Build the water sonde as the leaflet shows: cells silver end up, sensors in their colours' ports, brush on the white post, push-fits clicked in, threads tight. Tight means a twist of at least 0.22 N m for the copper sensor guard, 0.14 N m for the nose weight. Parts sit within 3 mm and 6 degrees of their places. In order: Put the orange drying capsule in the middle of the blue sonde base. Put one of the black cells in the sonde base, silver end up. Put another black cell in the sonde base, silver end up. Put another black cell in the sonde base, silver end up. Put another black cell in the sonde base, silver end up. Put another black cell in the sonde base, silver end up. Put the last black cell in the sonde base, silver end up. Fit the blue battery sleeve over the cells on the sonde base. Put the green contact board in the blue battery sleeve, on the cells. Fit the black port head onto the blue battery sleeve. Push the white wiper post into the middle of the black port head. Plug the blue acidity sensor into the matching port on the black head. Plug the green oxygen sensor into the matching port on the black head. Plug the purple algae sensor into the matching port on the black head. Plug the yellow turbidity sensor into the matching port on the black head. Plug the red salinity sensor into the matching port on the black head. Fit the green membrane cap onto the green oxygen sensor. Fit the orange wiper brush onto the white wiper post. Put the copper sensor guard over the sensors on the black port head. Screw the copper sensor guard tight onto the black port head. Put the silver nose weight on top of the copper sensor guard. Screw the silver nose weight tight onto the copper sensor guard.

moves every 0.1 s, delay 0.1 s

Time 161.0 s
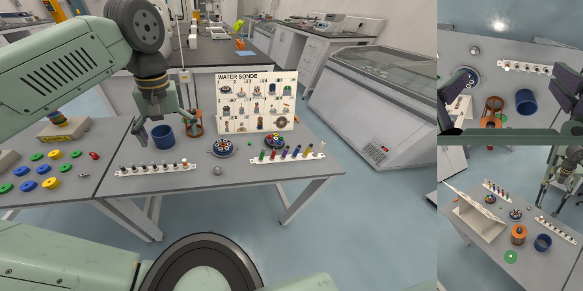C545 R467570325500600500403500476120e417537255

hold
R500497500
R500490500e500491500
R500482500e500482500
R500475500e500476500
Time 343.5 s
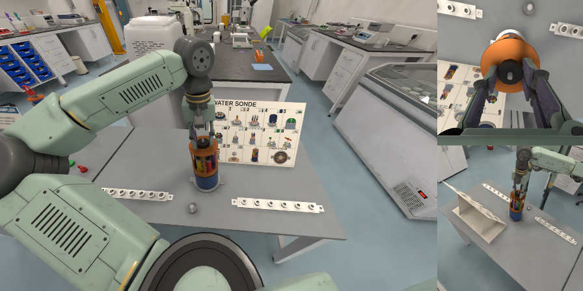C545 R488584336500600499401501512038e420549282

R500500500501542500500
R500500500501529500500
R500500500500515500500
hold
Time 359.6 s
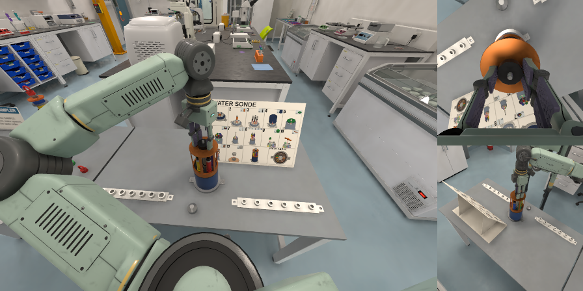C545 R488585336500600500417500555047e420550283

hold
R500498500
R500489500
R501479500
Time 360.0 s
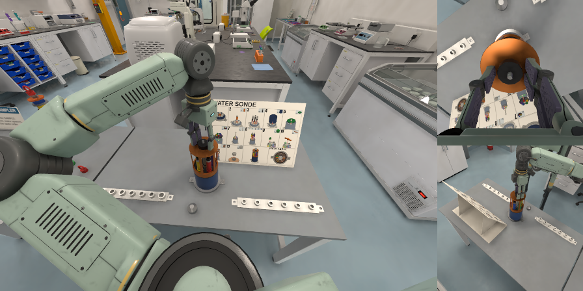C545 R488582336500600500417500555048e420550283

R501474500
R500477499
R500486500
hold
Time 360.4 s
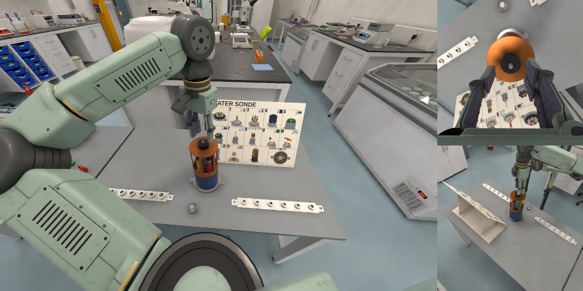C545 R488575336500600500417500555048e422546284

R500499500
hold
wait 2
B496503500
B487510500
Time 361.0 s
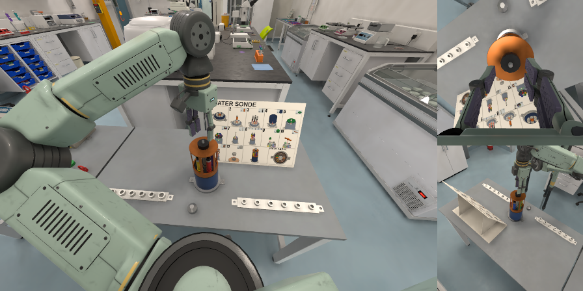C545 R488575336500600499417500555048e422545283

B477518499
R499499498 B472522499
B477519499
B488509500
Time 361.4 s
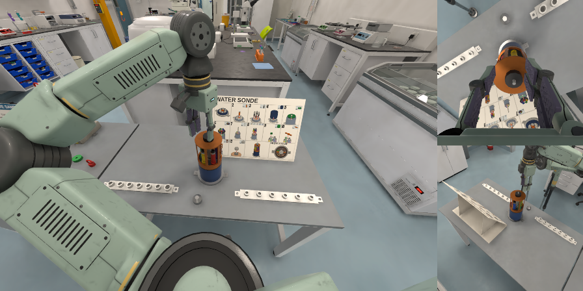C545 R488574336500600500417500555048e423546285

hold
hold
hold
hold
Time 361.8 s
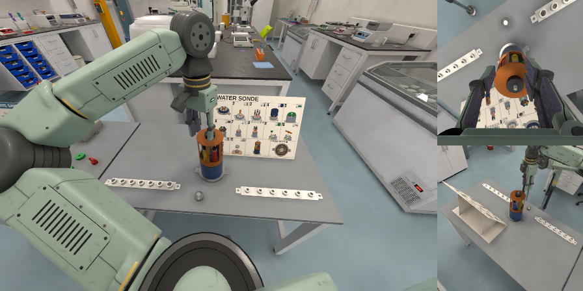C545 R488575336500600500417500555048e422546284

hold
hold
R500490500
R500481499
R500479498500497500500
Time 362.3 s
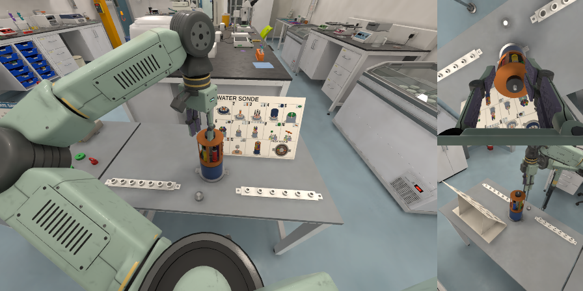C545 R488571336500600500417500555048e423544284

R499486496500494500500
R497504493500489500500
R496522490500485500500
R495533489500482500500e489506482
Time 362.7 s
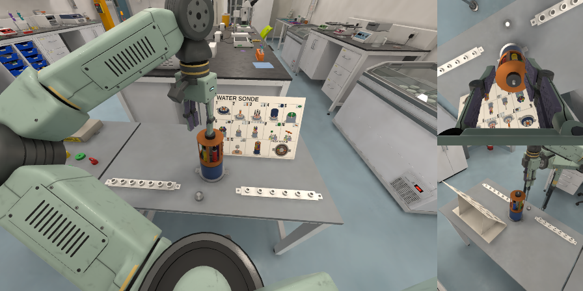C545 R488570334500600500411500546048e422543280

R495535488500481500506e489506480
R495535487500481500500e490506481
R495535487500481500500e490507482
R495535488500481500500e491507483
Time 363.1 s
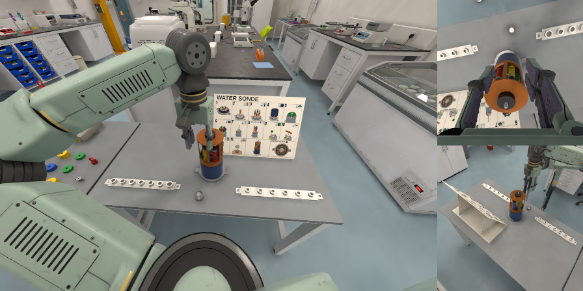C545 R486584329500600500402500520054e418545272

R495535488500482500500e492507483
R495536487500481500500
R495535487500481500500
R495535487500481500500
